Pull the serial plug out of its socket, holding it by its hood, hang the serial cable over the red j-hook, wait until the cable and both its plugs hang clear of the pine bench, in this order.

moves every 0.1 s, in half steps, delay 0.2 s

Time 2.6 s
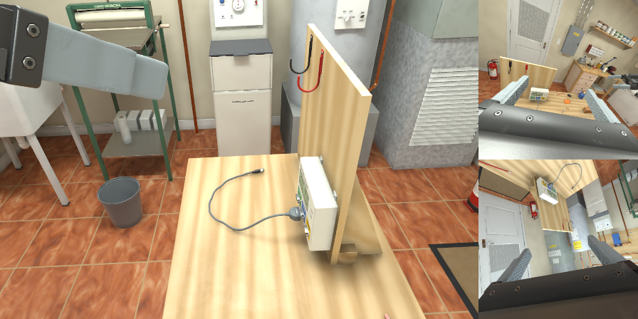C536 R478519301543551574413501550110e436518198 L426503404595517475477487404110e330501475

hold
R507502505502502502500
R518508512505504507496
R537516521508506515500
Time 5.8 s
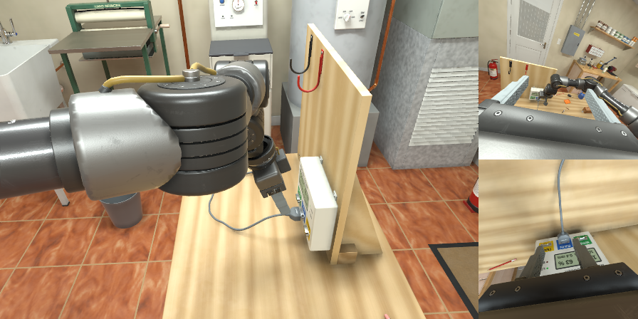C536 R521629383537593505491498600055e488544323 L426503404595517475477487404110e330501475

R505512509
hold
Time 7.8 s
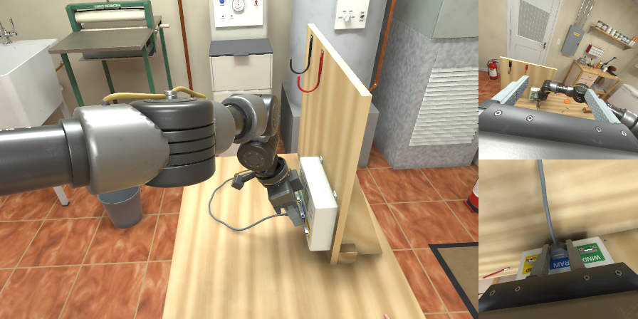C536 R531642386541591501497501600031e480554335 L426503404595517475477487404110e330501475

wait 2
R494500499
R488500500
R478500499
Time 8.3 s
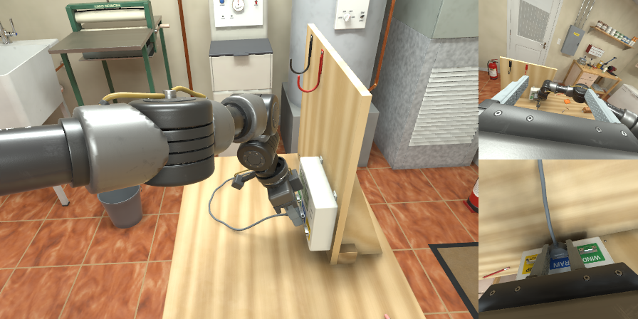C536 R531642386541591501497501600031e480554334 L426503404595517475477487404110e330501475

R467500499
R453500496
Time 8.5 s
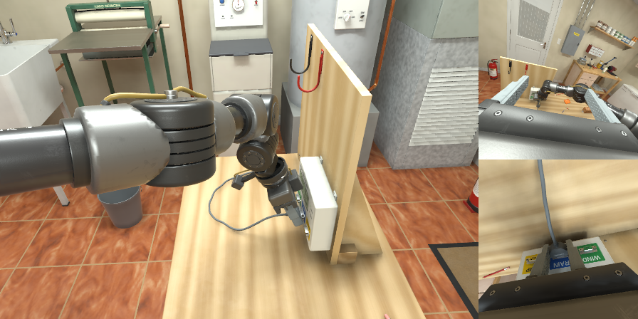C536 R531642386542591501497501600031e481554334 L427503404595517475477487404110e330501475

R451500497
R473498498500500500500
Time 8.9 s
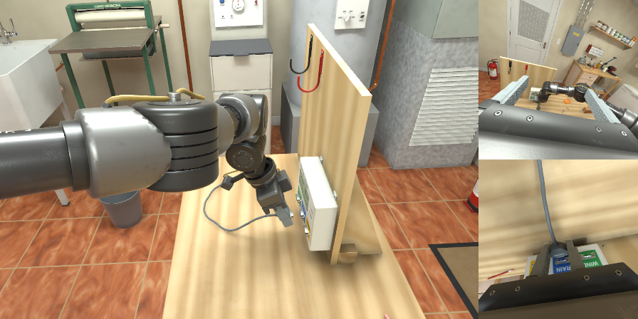C536 R523642386541591501496501600031e482554331 L425503404595516475477487404110e330501475

hold
hold
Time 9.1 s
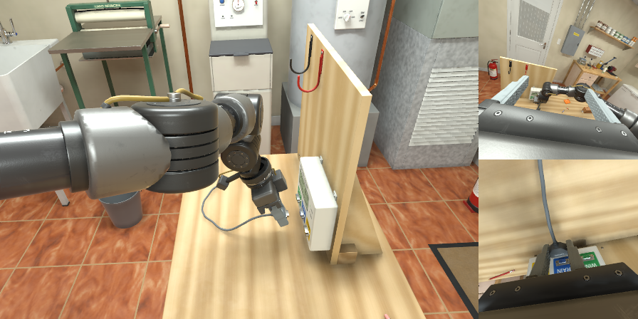C536 R522643386541591501497501600031e482554331 L426503404595517475477487404110e330501475

hold
hold
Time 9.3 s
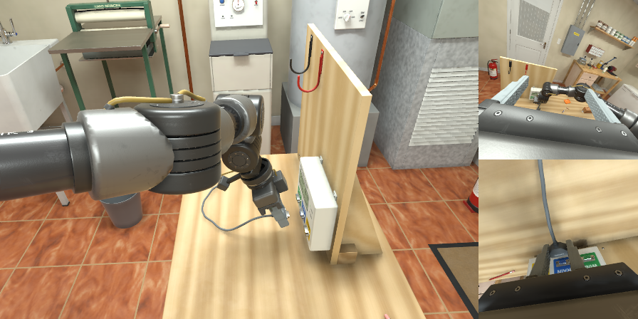C536 R523643386541591501497501600031e482554331 L426503404595517475477487404110e330501475

hold
R500498500
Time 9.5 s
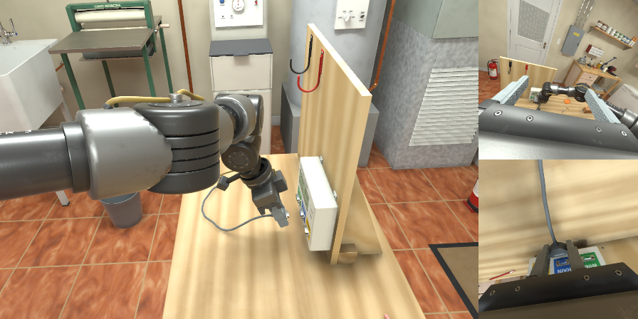C536 R522642386541591501497501600031e482554331 L426503404595517475477487404110e330501475

hold
hold
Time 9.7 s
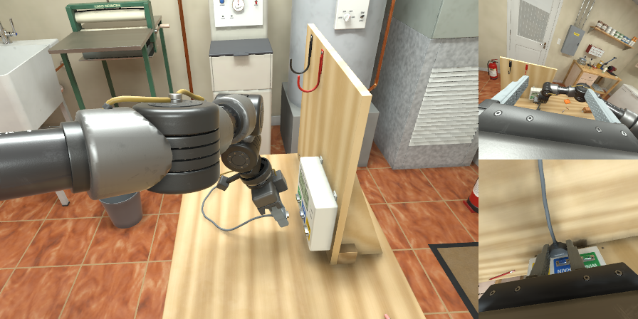C536 R523643386541591501497501600031e482554331 L426503404595517475477487404110e330501475

hold
hold
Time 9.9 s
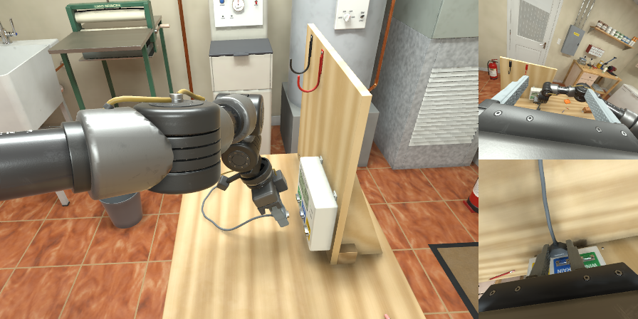C536 R522642386541591501497501600031e482554331 L426503404595517475477487404110e330501475

R494490501502504500500
R486478502506510501500
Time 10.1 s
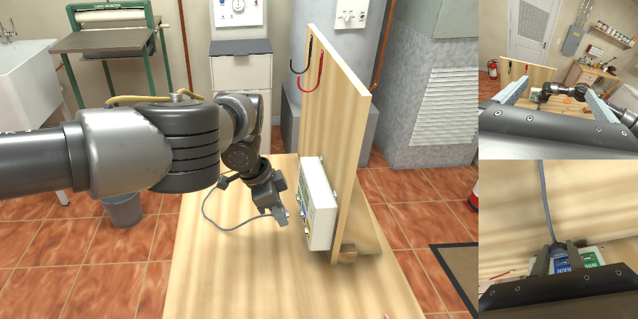C536 R522642386541591501497501600031e482554331 L426503404595517475477487404110e330501475

R476460503510516503500
R470448504510522503500
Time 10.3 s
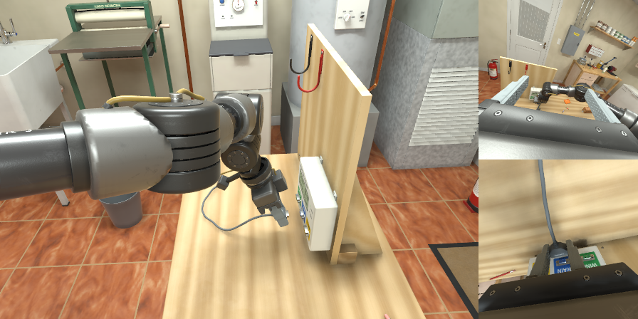C536 R522641386541591501498500600031e483553330 L426503404595517475477487404110e330501475

R471436510514528502500
R477432511517534504500e506456503
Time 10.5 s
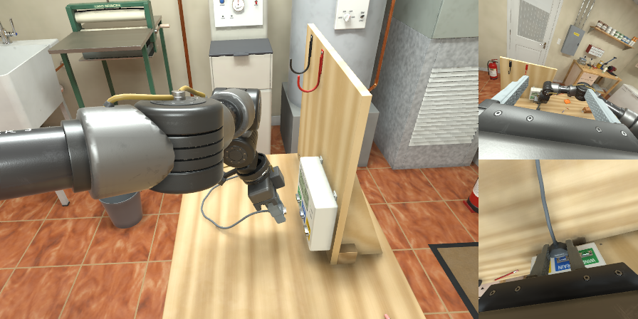C536 R519637386540591502504496600031e484551329 L426503404595517475477487404110e330501475

R486434512517536504500e505452503
R492436515517536504500e500446512
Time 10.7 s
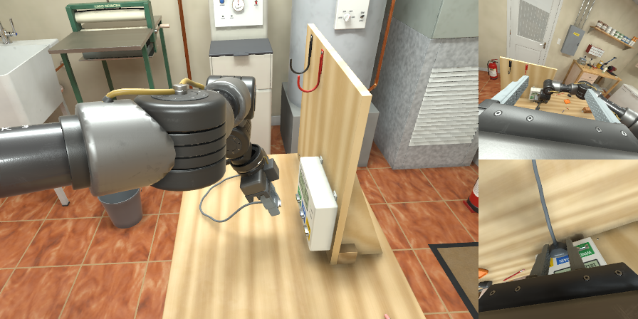C536 R517631387540591503514491599031e485547328 L426503404595517475477487404110e330501475

R496440517517536504500e499452508
R502442516519536503500e499448508
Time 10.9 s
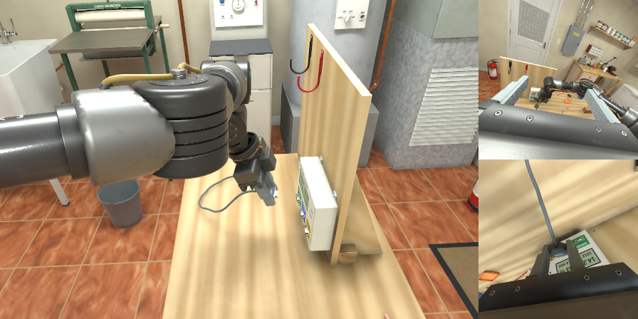C536 R515624389540592503526485595031e485542329 L426503404595517475477487404110e330501475

R502444516519536503500e497450508
R502444516519536503500e495452507 Le502500500
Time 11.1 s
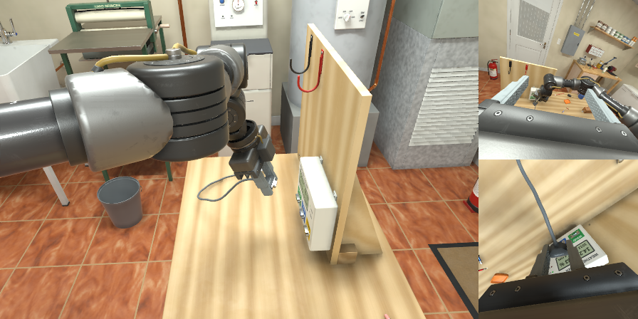C536 R515619390539592504537480591031e485537330 L426503404595517475477487404110e330501475

R502446516517534504500e493454509
R502446516517534504500e493452505
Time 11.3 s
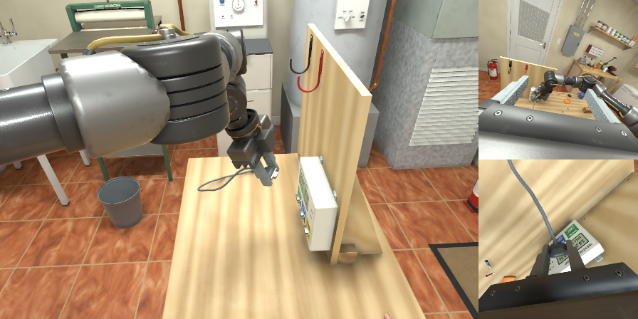C536 R516613392539592505548475584031e485532331 L426503404595517475477487404110e330501475

R502446516519536503500e493456507
R502446514519536503500e493456505
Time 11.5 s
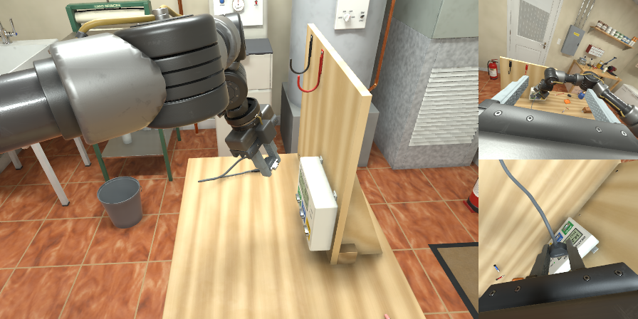C536 R516608393539592506558471576031e484528332 L426503404595517475477487404110e331502475

R502446514519536503500e491456505
R502446516519534503500e489456508
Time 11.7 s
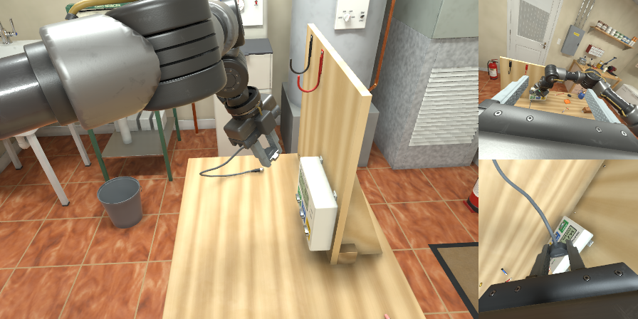C536 R516603395538592507567467566031e483524332 L426503404595517475477487404110e331501475

R502446516519536503500e487456508
R502446516519536503500e487456506
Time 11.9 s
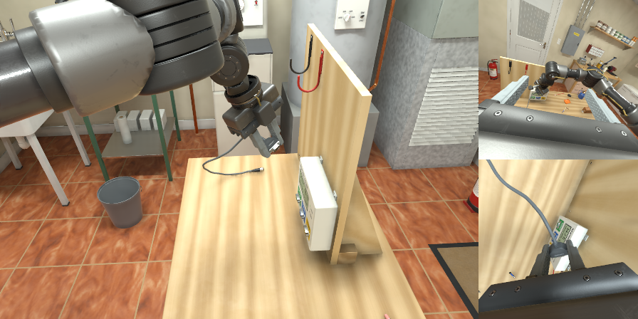C536 R516598396538592508575464556031e482520333 L426503404595517475477487404110e331502475

R504446514519536503500e487460508
R504446514519534503500e485458508
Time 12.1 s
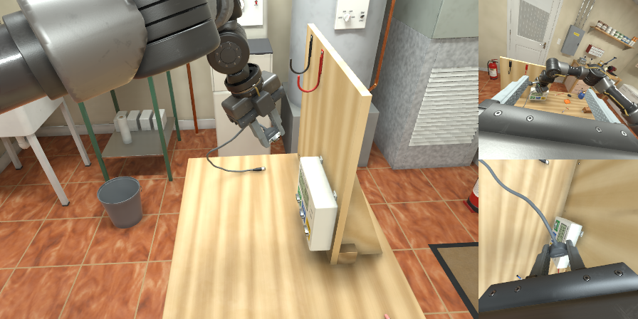C536 R517593398538592509581461544031e481515333 L426503404595517475477487404110e331502475

R504444516517536504500e481460507
R502444516519536503500e479458511
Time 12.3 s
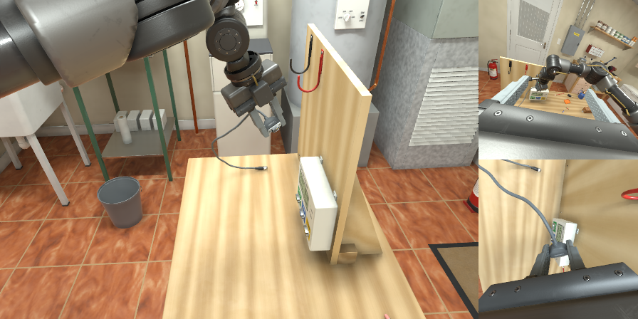C536 R517587399539592511586460532031e480511334 L426503404595517475477487404110e331502475

R502444516519536503500e479460511
R506446515519534503500e479462511
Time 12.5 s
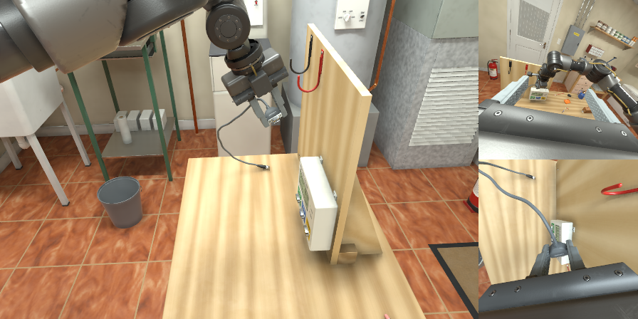C536 R517582401539591511590460519031e478507335 L426503404595517475477487404110e331501475

R510446517519534503500e478466513
R518452516518536501500
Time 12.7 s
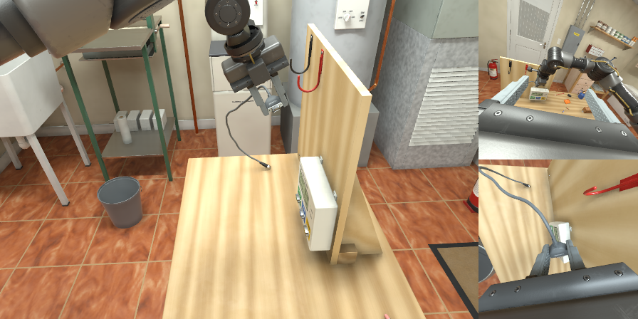C536 R518577402540591512591460505031e476504336 L426503404595517475477487404110e331501475

R526460514518536501500
R536470513518536501500
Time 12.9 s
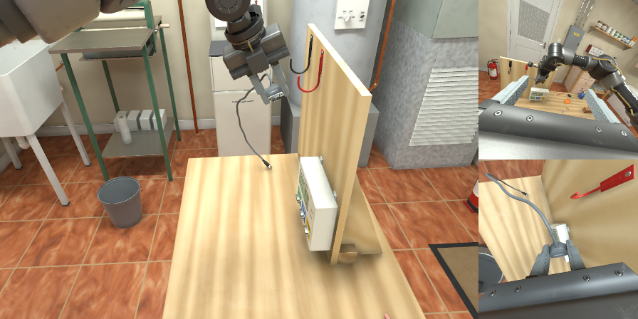C536 R519572404540591513592461492031e474501337 L426503404595517475477487404110e331501475

R552480511519536503500
R560492512517534504500
